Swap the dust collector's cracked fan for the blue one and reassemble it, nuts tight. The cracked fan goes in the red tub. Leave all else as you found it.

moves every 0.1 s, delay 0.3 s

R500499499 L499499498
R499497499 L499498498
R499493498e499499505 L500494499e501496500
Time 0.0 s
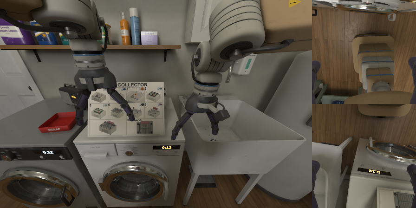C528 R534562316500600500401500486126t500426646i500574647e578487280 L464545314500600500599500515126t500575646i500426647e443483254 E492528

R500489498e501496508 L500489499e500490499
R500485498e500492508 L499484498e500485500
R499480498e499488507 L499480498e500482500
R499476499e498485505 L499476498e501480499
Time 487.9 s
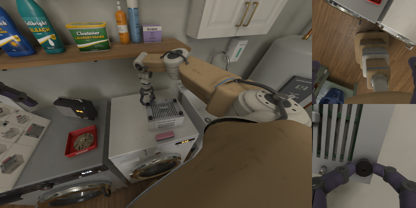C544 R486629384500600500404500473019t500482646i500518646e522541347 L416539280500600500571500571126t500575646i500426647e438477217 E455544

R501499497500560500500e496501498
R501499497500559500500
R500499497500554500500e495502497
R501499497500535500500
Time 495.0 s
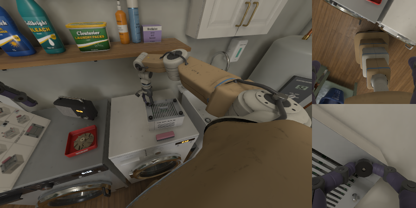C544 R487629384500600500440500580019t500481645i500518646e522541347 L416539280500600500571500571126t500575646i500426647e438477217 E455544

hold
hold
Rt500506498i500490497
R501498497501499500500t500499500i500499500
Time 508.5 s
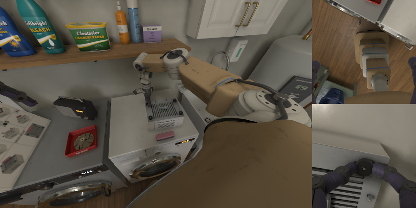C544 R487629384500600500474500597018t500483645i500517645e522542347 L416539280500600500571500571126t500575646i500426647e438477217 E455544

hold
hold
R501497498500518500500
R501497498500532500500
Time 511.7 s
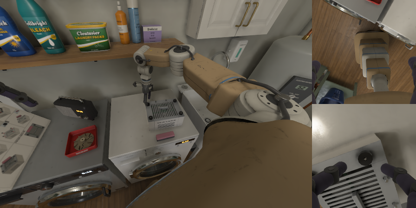C544 R488620382500600502514498599050t500466645i500533646e526538349 L416539280500600500571500571126t500575646i500426647e438477217 E455544

R515492474499448499500
R515493474499449500500
R514494474499450500500
R514496474500449499500
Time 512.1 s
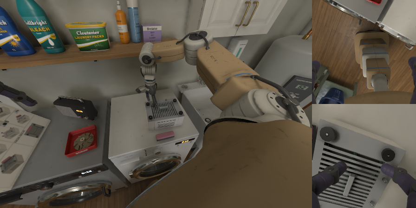C544 R494615372500600501443499582050t500466645i500533646e539528351 L416539280500600500571500571126t500575646i500426647e438477217 E455544

R514497474500449499500e513493499
R515498474500449500500e515495499
R515499473499448499500e513495499
R515502474499448499500
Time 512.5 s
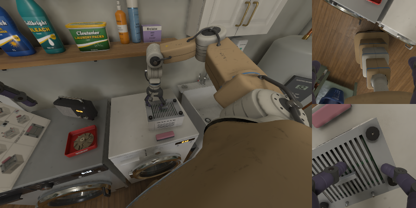C544 R500614362500600501402500520050t500466645i500533646e548525351 L416539280500600500571500571126t500575646i500426647e438477217 E455544

R514503475500449499500
R515505474500449500500
R515508474500449500500
R514513474500448499500
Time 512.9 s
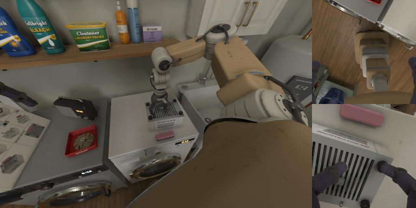C544 R506615351499600501416500446050t500466645i500533646e554523351 L416539280500600500571500571126t500575646i500426647e437477217 E455544

R513517476500450499500
R511524480500453500500
R509532483500459500500
R505537490500476500500e493528503
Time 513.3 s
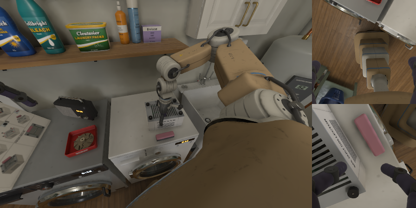C544 R512620341500600501477501403050t500466645i500533646e558525351 L416539280500600500571500571126t500575646i500426647e437477217 E455544

R501539495
R500534498
R501527499
R501513499
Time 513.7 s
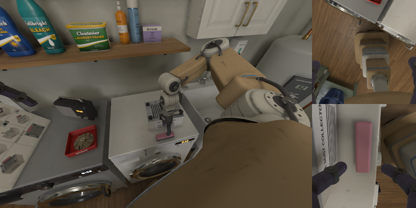C544 R515635335500600500524500403050t500466645i500533646e557534352 L416539280500600500571500571126t500575646i500426647e437477217 E455544

R500503499
hold
hold
hold
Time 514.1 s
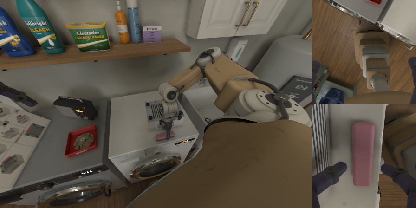C544 R516645335500600500524500403050t500466645i500533646e555542352 L416539280500600500571500571126t500575646i500426647e438477217 E455544

hold
hold
R499498499
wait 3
R502504499500499500500
R503510500500498500500
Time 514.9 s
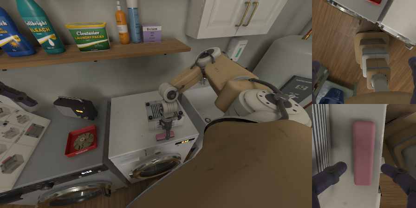C544 R515645336500600500524500403050t500466645i500533646e555542353 L416539280500600500571500571126t500575646i500426647e438477217 E455544

R503513500
R501514500
R500513499t500500501
R500511499
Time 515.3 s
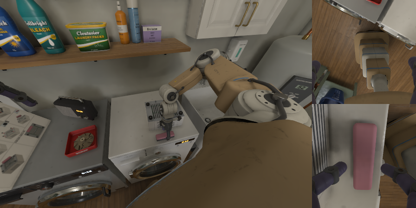C544 R516648336500600500525500403050t500466645i500533646e555543352 L416539280500600500571500571126t500575646i500426647e438477217 E455544

R501507499
R500501498500500500500
hold
hold
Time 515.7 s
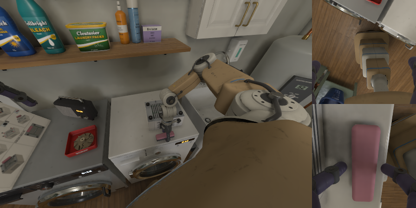C544 R516654336500600500526500403050t500466646i500533646e554547352 L416539280500600500571500571126t500575646i500426647e438477217 E455544

Rt500506500i500496501
hold
R501499499t500506499i500495500
Rt500506500i500495500
Rt500506500i500494500
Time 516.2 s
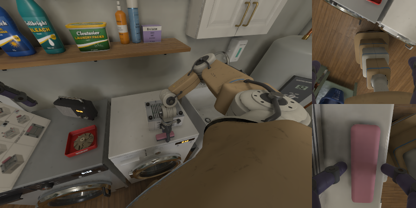C544 R516654336500600500526500403048t500467646i500533646e553548352 L416539280500600500571500571126t500575646i500426647e438477217 E455544

Ri500495500
Ri500498500
Rt500508497i500488496
Rt500517494i500476491
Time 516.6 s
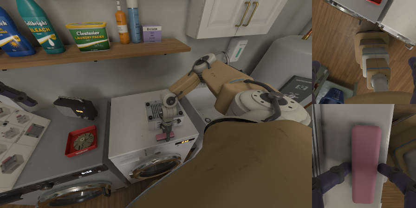C544 R516654336500600500526500403035t500475646i500527647e554548352 L416539280500600500571500571126t500575646i500426647e437477217 E455544

Rt500523491i500467486
hold
Rt500522491
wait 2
R500487499
R500476499
R499471498
R499471498
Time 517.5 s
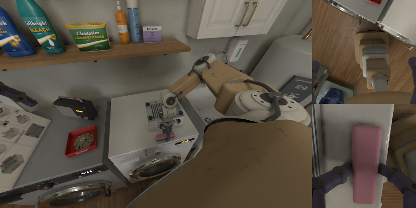C544 R516654336500600500526500403030t500478646i500525646e554548352 L416539280500600500571500571126t500575646i500426647e438477217 E455544

R500470499
R500469500
R499462505
R499455512
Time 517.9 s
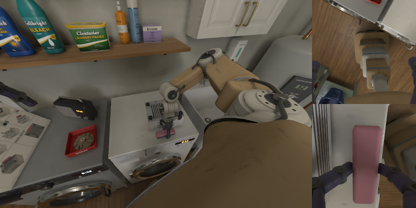C544 R516643336499600500526500403030t500478646i500525646e557542352 L416539280500600500571500571126t500575646i500426647e437477217 E455544

R497453523500501499500
R496455534
R495463544500501499500e500477497
R494473551500502499500e492478498
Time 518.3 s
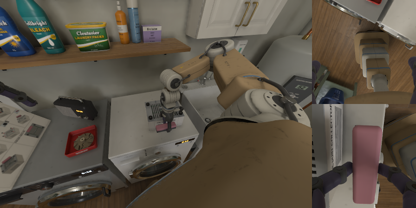C544 R516628339499600500526500403030t500478646i500525646e561534352 L416539280500600500571500571126t500575646i500426647e437477217 E455544

R493482556e484485500
R494490558501502500500
R494498557
R495505556501501500500
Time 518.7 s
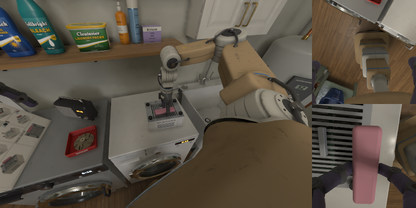C544 R514613358500600500524500403030t500478646i500525646e563525350 L416539280500600500571500571126t500575646i500426647e437477217 E455544

R495511551502501500500
R495517544502502500500
R498518524
R500514508
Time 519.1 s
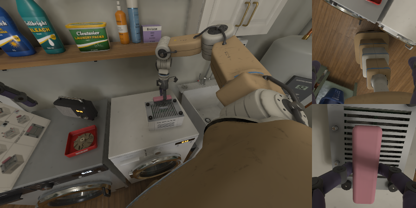C544 R511612382500600498521498402030t500478646i500525646e551524351 L416539280500600500571500571126t500575646i500426647e437477217 E455544

R501507499
hold
hold
hold
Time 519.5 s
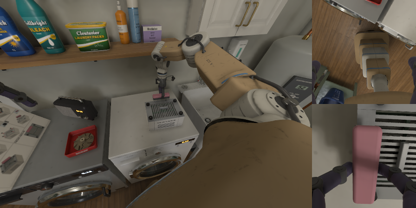C544 R510619395500600499520499402030t500478646i500525646e539530351 L416539280500600500571500571126t500575646i500426647e438477216 E455544

hold
R500499498
R501501498
R501505499
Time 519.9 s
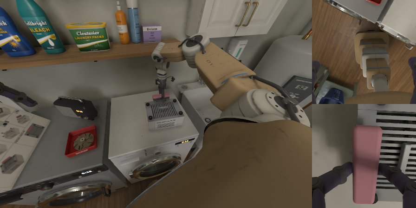C544 R510619395500600500520500402030t500478646i500525646e539531351 L416539280500600500571500571126t500575646i500426647e437477217 E455544

R501506499
R501504498
R501502497
R500502497e496509501
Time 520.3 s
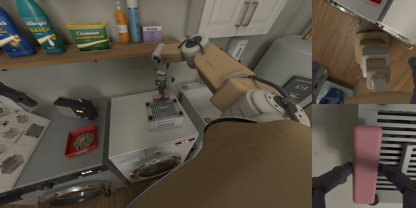C544 R510621395500600500520500402030t500478646i500525646e539532351 L416539280500600500571500571126t500575646i500426647e438477217 E455544

R500503498
R501504498
R500503497
hold
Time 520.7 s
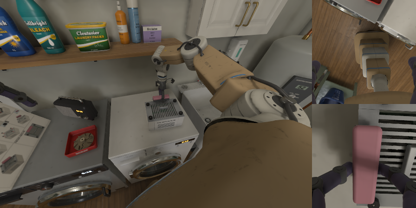C544 R510623396500600500520500402030t500478646i500525646e538534352 L416539280500600500571500571126t500575646i500426647e438477217 E455544

hold
hold
hold
hold
